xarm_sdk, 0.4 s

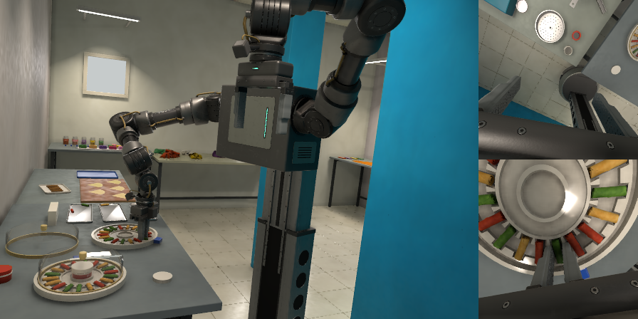R 373 -255 27, 0 -1 -100, -88 -48 0, 14. L 488 404 486, 0 0 -100, 0 -100 0, 110. Base. Camera 1010 930 509, -67 -73 -13, -75 66 9
right.set_servo_cartesian([372.7, -255.3, 26.6, 179.8, -0.3, -61.2])
right.set_gripper_position(111)
left.set_servo_cartesian([488.2, 403.6, 486.0, 180.0, 0.0, 0.0])
left.set_gripper_position(850)
base.move(0.0, 0.0, 0.0)

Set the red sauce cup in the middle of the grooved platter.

right.set_servo_cartesian([372.8, -255.3, 40.8, 179.9, -0.3, -61.2])
left.set_servo_cartesian([488.3, 403.4, 486.0, 180.0, 0.0, -0.1])
